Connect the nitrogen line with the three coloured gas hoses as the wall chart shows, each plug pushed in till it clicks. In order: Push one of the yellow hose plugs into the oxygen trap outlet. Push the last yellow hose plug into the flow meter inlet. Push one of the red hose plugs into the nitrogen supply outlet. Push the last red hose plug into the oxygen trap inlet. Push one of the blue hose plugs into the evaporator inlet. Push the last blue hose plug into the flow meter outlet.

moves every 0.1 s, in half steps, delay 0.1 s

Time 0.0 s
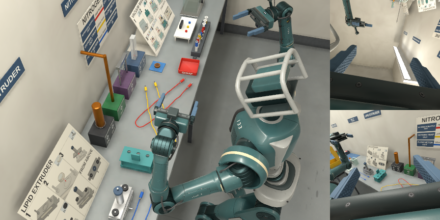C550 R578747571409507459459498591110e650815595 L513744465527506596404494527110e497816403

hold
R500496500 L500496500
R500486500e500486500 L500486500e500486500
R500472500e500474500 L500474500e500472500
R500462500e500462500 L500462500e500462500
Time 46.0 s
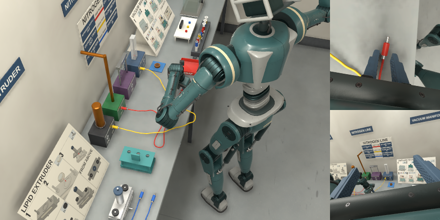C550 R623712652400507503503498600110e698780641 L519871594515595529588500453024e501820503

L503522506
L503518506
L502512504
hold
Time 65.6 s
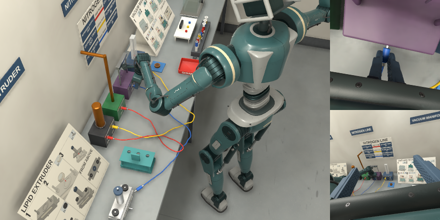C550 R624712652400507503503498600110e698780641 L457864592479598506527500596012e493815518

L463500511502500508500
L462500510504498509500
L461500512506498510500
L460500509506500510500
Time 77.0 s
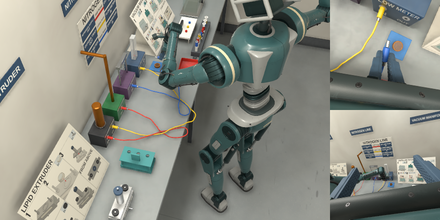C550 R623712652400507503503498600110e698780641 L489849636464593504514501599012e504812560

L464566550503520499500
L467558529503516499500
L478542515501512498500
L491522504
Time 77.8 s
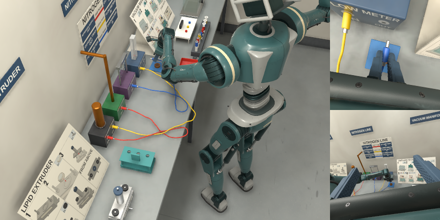C550 R623712652400507503503498600110e698780641 L481862644466593509526500596012e506810564

L487502495
L474502489e484494491
L471502490
L475502492
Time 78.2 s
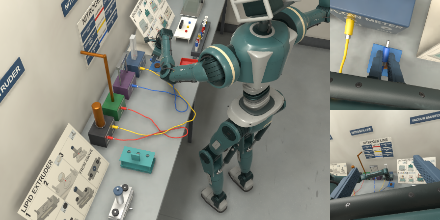C550 R623712652400507503503498600110e698780641 L477862642466593509526500597012e503810562

L483502497
L488506500
L489506503
L491504504
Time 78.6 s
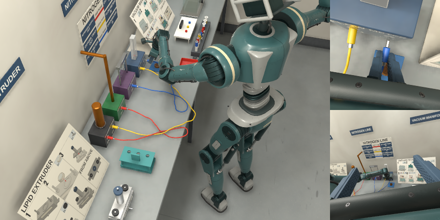C550 R623712652400507503503498600110e698780641 L473864642466593509526500597012e503809562

L491502504
L491502504
L495500501
hold
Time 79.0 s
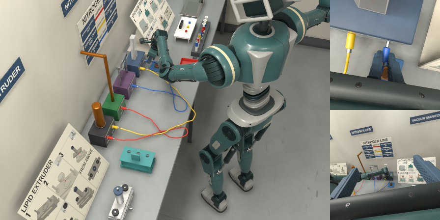C550 R623712652400507503503498600110e698780641 L472864642466594509526500597012e503808563

hold
L489500503501500503500
L478502506
L470500508501500505500
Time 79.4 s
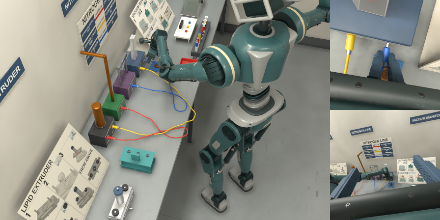C550 R623712652400507503503498600110e698780641 L470864643465593509526500597012e503808564

L466500510503500506500
L463500511503500506500
L469500510503500506500
L469500510505502507500
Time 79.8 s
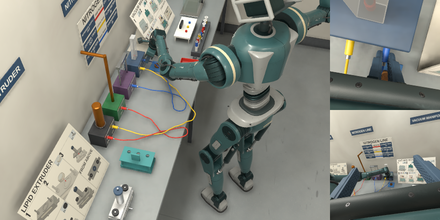C550 R624712651400507503503498600110e698780641 L469864643465593508526501597012e504806566

L470500508
L478500506504502505500
L488500505502500504500
L496500502502500501500
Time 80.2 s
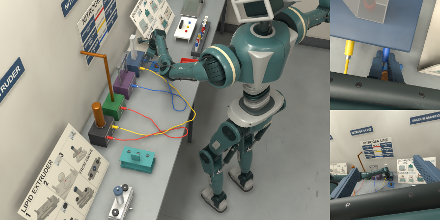C550 R623712652400507503503498600110e698780641 L469864643465593509526501596012e503807565

L503500499
hold
L503500499
hold
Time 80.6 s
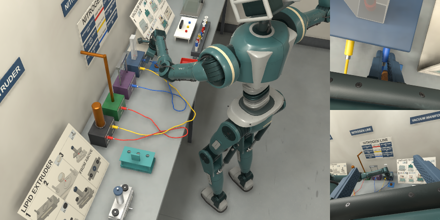C550 R623712652400507503503498600110e698780641 L469864643465593510526500596012e503808564

hold
L503500499498500499514
hold
hold
hold
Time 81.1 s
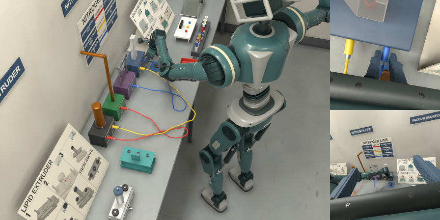C550 R623712652400507503503498600110e698780641 L470864643465593509526501596026e503807564

L503498499500500500522
L514486496
L528468491
L545446487
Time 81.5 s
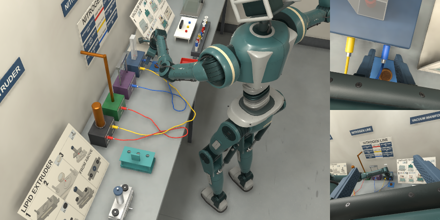C550 R623712652400507503503498600110e698780641 L473860642465593509527500596048e503808563

L557428485e485500482
L561418483
L564414482
L561416483
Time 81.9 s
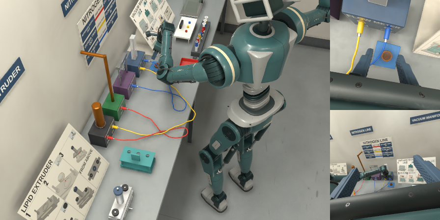C550 R623712652400507503503498600110e698780641 L484845639465593510527500596048e500808560

L557422485
L544442489
L527462493
L514482496
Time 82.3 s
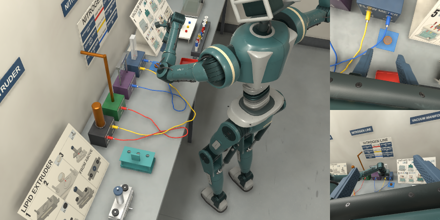C550 R623712652400507503503498600110e698780641 L495830636465593509526500596048e501807562

L504494500
hold
hold
hold
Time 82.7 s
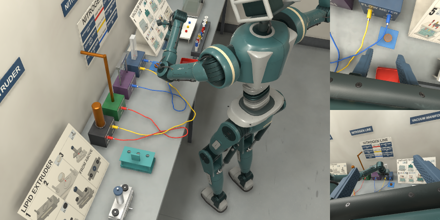C550 R623712652400507503503498600110e698780641 L496829636465593509526501596048e501807563

hold
hold
hold
hold
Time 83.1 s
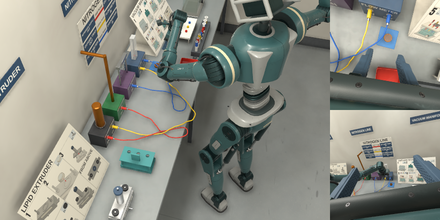C550 R623712652400507503503498600110e698780641 L496829636465593509526501596048e501807563

hold
hold
hold
hold
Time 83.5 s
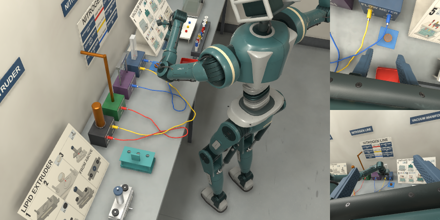C550 R623712652400507503503498600110e698780641 L496829636465593509526501596048e501807563

done
